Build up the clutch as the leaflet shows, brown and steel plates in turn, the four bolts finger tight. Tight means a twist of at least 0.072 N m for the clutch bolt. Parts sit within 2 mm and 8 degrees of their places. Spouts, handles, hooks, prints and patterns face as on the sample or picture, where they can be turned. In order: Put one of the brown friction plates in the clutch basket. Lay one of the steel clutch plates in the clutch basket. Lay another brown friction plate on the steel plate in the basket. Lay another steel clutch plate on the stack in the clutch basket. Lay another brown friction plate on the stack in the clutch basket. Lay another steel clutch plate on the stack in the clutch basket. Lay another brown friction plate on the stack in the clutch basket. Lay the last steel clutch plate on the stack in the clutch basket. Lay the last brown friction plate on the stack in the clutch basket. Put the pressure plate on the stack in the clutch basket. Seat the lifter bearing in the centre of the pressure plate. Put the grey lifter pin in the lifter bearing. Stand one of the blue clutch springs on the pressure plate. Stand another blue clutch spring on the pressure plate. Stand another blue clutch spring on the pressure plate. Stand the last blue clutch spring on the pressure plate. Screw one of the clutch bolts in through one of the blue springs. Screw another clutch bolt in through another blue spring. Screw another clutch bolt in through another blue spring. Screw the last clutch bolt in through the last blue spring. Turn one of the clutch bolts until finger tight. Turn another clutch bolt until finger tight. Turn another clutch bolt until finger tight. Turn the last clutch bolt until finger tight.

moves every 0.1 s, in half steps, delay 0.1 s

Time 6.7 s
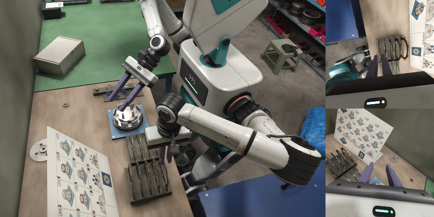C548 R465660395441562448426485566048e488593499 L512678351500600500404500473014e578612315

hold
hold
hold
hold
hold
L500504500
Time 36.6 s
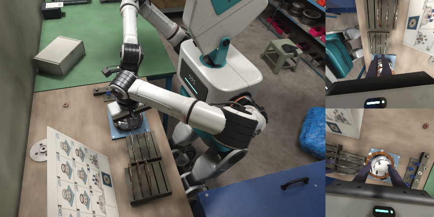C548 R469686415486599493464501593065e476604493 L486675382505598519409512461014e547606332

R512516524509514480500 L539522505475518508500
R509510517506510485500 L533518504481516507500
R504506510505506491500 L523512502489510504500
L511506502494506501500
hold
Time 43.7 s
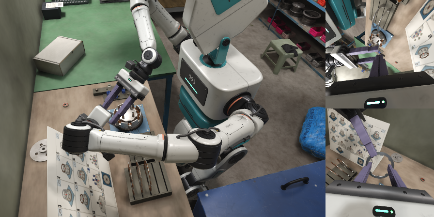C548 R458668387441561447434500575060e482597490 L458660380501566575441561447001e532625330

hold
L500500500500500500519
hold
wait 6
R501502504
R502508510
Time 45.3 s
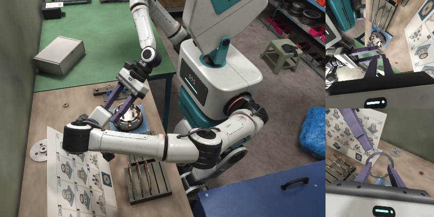C548 R459672394444568453437502578060e482597493 L459661379502568573439559447020e532625330

R519524537517516469500e498502502 L542516462475522510500
R519524537517516471500 L546520460471522509500
R518526535515516471500 L546520460471522509500e533470492
R516524536515516471500 L546518460471522509500
R517524538517514471500 L546520460471522509500
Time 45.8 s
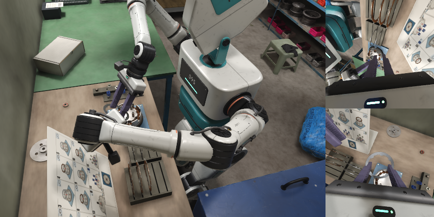C548 R464679404460587472451506587060e480599494 L470665368507584554425540448020e540618327

R517524538517514471500 L546522460471522509500
R516524536515516471500 L548522461473522509494
R516524536515516471500 L548522461473522509500
R516524536516514473500e485514496 L548522461471522511500
R514520532514514475500e489512496 L548522461471522511500
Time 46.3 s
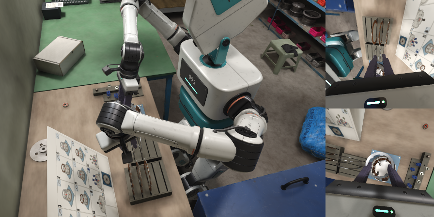C548 R469686414485598490465504594060e475605494 L484671357507596528412519457020e552613322

R512514524511510480500 L548522463473522509500
R509510515508506488500 L543522468477520506500
R503506508503504495500 L536518472481516505500e537492492
L525512481487510504500e526494496
R500500500500500500500 L513504492492504501500
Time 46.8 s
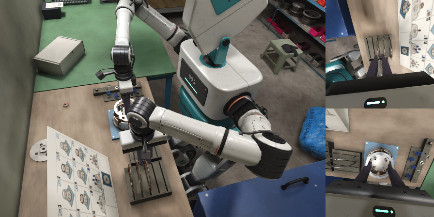C548 R471690420500600500474500597060e473607494 L496678347501600504404502473014e565611318

L506502497
L502502498500500500500
hold
L500500500
hold
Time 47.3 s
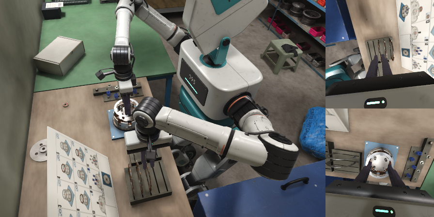C548 R472690420500600500474500597060e473607494 L497678346500600500403500475014e567611317

R500504500 L500504500
R500512500 L500512500
R500526502 L500524500
R500536502 L500534500
R500536500 L500534500
R500530498 L500526500
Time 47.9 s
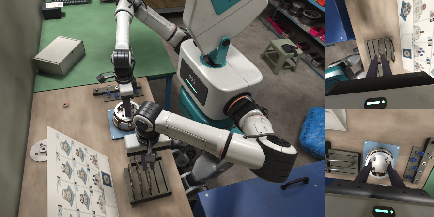C548 R472695420500600500474500597060e471609493 L498683346500600500403500475014e566613316

R500520500 L500514500
R500508500
R500502500
hold
R500500500500500500490 L500500500500500500486
R500500500500500500490
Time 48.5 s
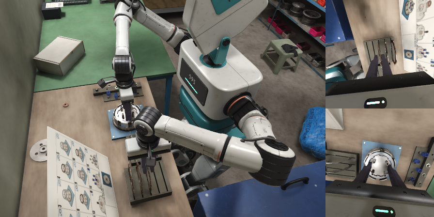C548 R471700420500600500474500597060e470611492 L498687346500600500403500475014e566614315

R500500500500500500490
hold
hold
hold
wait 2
R500490500 L500490502
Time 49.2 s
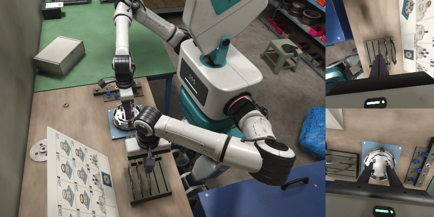C548 R471700420500600500474500597050e470611492 L497687346500600500403500475001e566614315

R500478500 L500474502
R498450498499498504500e518476511 L500444500e504478513
R494426499496494511500e527466518 L500418500e505468519
R489412498491486520500e531464527 L501402504e502468522
R485410496490482524497e532466533 L497402507504498497500e496470525
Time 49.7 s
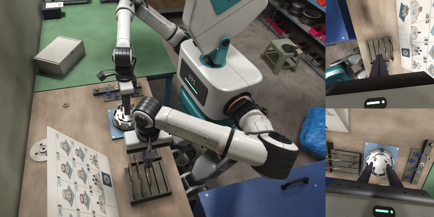C548 R471689420496600498472501596050e474607494 L497675346500600500403500475001e567610318

R483410495488480526500e534470533 L489414518511490494500
R485416493489480528500e532474531 L477434530519484493500
R487432484489480528500e526478520 L457462536525482492500
R489452473489480528500 L439486535527480489500
R488476466489482528500 L428502531527478489500
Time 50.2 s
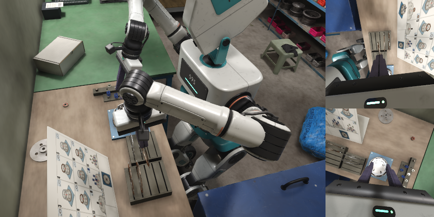C548 R467666417472595484454501589047e482599503 L492654352504599514407509466001e560605325

R492492463488482526500 L422508530527478491500
R493496461488480526500 L422510530529478491500
R493498461488480526500 L424510531529478491500
R493500461488480526500 L426508531527476491500
R493500461489480528500 L435508534527476491500
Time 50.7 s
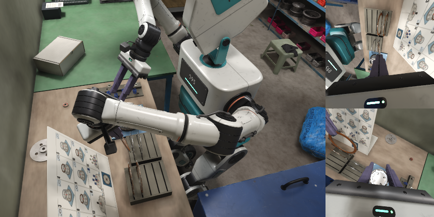C548 R464662407453582468438496579047e484596502 L471656361509591541417530452001e538613333

R493500461489480528500e508492490 L454508538527478491500
R495500460488482526500 L471510544527478491500
R500498464490484522500 L482510546527478491500
R500500467493488515500 L485510545527478491500
R500500478495494509500 L489508541523482494500e516510473
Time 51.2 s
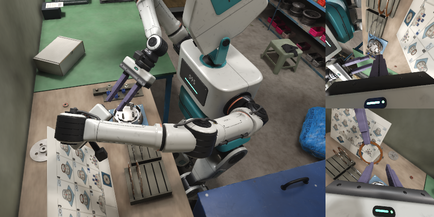C548 R463662396442564450428486568047e485595499 L460659373506576565432551447001e529623335

R500500488 L493506532517486495500
L497502517510492496500
R500500500
L498500500
hold
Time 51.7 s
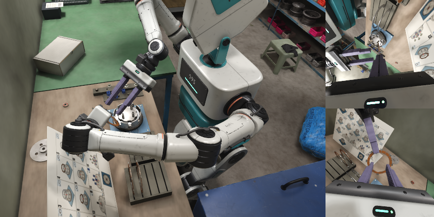C548 R463662393440561448426485566047e485595496 L458660380502566575441561447001e532625331

hold
R497504496
R492508491
R483518485500498500500
R476524480
R478522479
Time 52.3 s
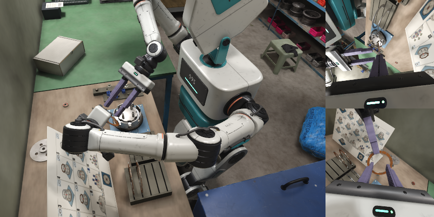C548 R461664391441561447426485565047e483596494 L458660380502566575441561447001e531625331

R485514484
R493508493
R498502498500500500520
hold
hold
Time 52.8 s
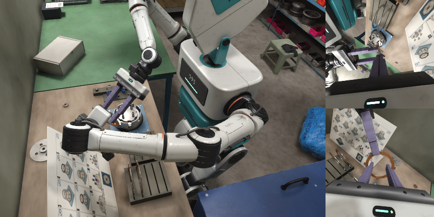C548 R458668388441561447426485565047e481598491 L458660380502566575441561447001e532625331

R500500500
hold
hold
L500500500500500500519
hold
hold
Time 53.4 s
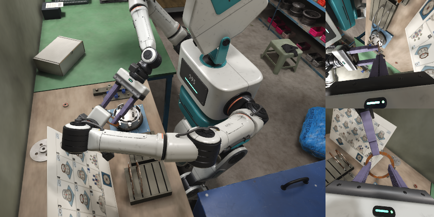C548 R458668388441561447426485565065e481598491 L458660380502566575441561447002e531625331

hold
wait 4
R499502504
R499508508
R503516518501504496500
R507522527504508489500 L502500502498500502500
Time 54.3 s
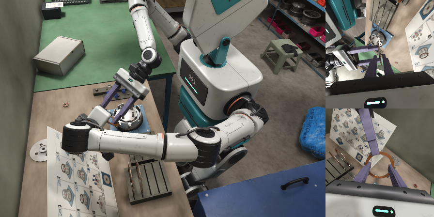C548 R458668388441561447426485565065e481598491 L458660380502566575441561447020e531625331

R510522533509514482500 L510504500492506503500
R514522534512518476500e509494503 L516510499487512504500
R516522534511520472500e506496501 L524516500479516508500
R516522534511520472500 L531520501473520509500
R516522534511520472500 L535520502471522511500
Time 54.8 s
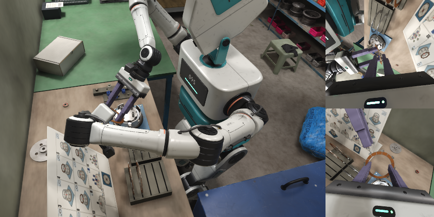C548 R461675397447575460433493574065e481598493 L462662380504574567434553447020e533622331

R516522532513520471500 L535522502471522511500
R516522532513520471500 L535522500471522509500
R516522534511520472500 L535522500473522509500
R514522534511520472500 L535522504473520509500
R516522534513520471500 L535522504471520511494
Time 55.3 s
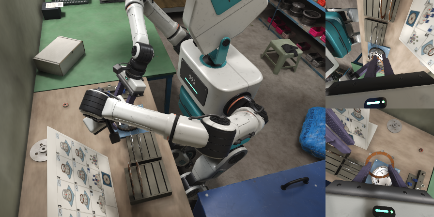C548 R465681406465591479448500585065e478601493 L471669380508590544419531451020e538614332

R516522534513520471500 L537524502471522511500e522466510
R516522534512520474500 L537524502473522509500
R516522532512518474500e488514502 L537524504473522509500
R513520530512518474500e488514502 L537524504473520509500
R510516525509516480500 L533522502475518508500
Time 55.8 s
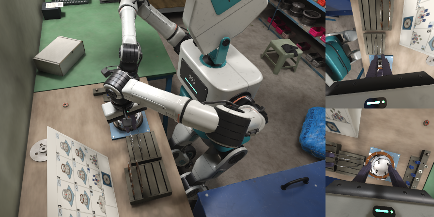C548 R470687416488599494465501594065e474606493 L481675381505599517408511463014e544606334

R507512517506510487500 L527518503481516507500
R504506510503504493500 L518512501489510504500
R503502504502502498500 L508506501494504501500
hold
hold
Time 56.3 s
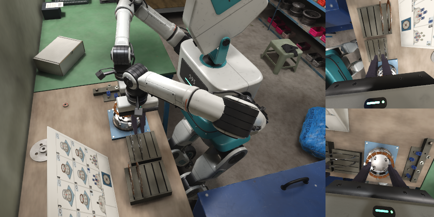C548 R472690420500600500474500596065e472608494 L488680381500600500404500474014e547601337

L500500500500500500500
hold
hold
R500506500 L500504500
R500512500500498500500 L500512500
R502524500 L500526500
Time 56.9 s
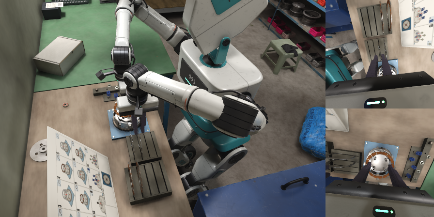C548 R472691420500600500474500596065e472608494 L488680382500600500404500474014e547601337

R502536500500498498500 L500534500
R500536500 L502532500
R500530500 L500526500
R500518500 L500514500
R500510500 L500506500
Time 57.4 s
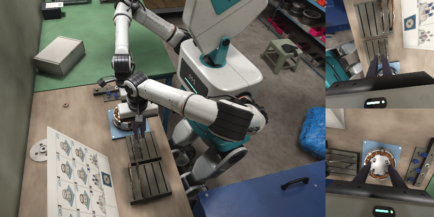C548 R472699420501600500472500596065e470612493 L488688382500600500404500474014e545604336

hold
hold
R500500500500500500490 L500498500500500500486
hold
hold
L500500500
